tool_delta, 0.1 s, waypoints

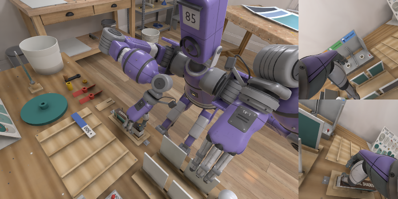R -12 565 394, 0 100 -2, -88 -1 -48, 25, tips 26 37 120, 24 77 126, 6 77 126, -10 41 60. L 162 335 177, 0 100 0, 69 0 72, 96, tips 15 12 123, 21 -106 124, 4 -106 125, -13 -107 122. Base. Camera 632, 5 71 71, 100 -7 0

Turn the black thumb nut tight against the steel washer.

R496493504501499499562t478447498i500507499m500507500r500499504 L501502499500500500500 B501500500
